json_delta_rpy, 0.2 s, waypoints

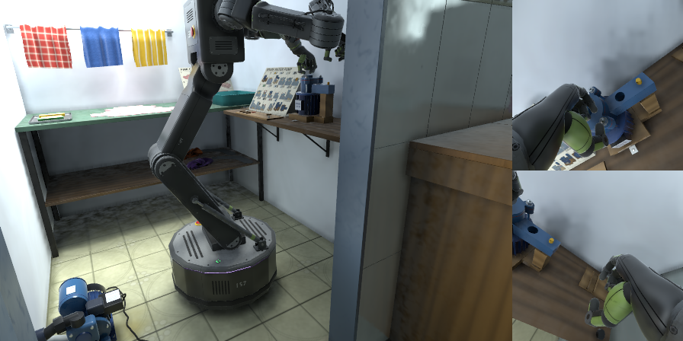R 473 -186 1036, 1 0 -100, 99 14 0, 23, tips 17 21 106, 17 73 107, 6 44 74, -10 40 66, -21 39 60. L 494 69 986, 0 1 -100, -99 -12 0, 10, tips 18 -29 106, 18 -66 108, 6 -43 74, -10 -40 66, -21 -39 59. Base. Camera -329 -1296 1027, 35 88 -32, 93 -38 -3

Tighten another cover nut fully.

{"right": {"position": {"x": 0.2, "y": 1.5, "z": -0.8}, "rotation": {"roll": -0.1, "pitch": 0.0, "yaw": 0.0}, "grip": 0.25, "thumb": {"thumb_x": 0.0, "thumb_y": -0.1, "thumb_z": 0.0}, "index": {"index_x": -0.4, "index_y": 0.8, "index_z": 0.3}, "middle": {"middle_x": 0.0, "middle_y": 0.0, "middle_z": 0.1}, "ring": {"ring_x": -0.1, "ring_y": 0.1, "ring_z": -0.2}, "little": {"little_x": 0.2, "little_y": 0.0, "little_z": 0.0}}, "left": {"position": {"x": 0.6, "y": 1.4, "z": -3.1}, "rotation": {"roll": 0.0, "pitch": 0.0, "yaw": -0.2}, "thumb": {"thumb_x": 0.0, "thumb_y": 0.2, "thumb_z": 0.0}, "index": {"index_x": 0.0, "index_y": 0.0, "index_z": -0.1}, "middle": {"middle_x": 0.0, "middle_y": 0.0, "middle_z": 0.1}, "ring": {"ring_x": -0.2, "ring_y": 0.5, "ring_z": -0.7}, "little": {"little_x": 0.2, "little_y": 0.0, "little_z": 0.0}}, "base": {"forward": -0.1, "left": 0.1, "turn_left": 0.0}}
